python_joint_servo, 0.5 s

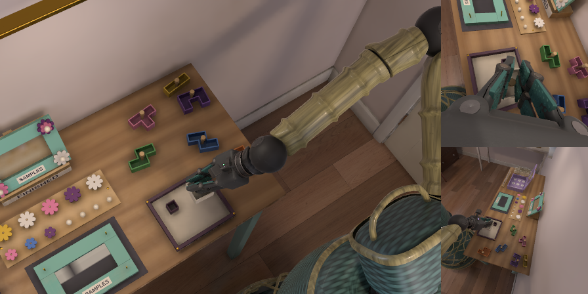R joints 117 21 75 134 71 39 54, 466 215 144, 19 63 -75, 96 -28 1, 12. Torso joints 507. Camera 19 475 1532, 34 -23 -91, -37 -92 10
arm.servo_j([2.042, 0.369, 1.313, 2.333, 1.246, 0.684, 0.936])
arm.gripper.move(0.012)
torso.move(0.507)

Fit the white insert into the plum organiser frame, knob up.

arm.servo_j([1.974, 0.407, 1.272, 2.453, 1.084, 0.696, 0.995])
arm.gripper.move(0.000)
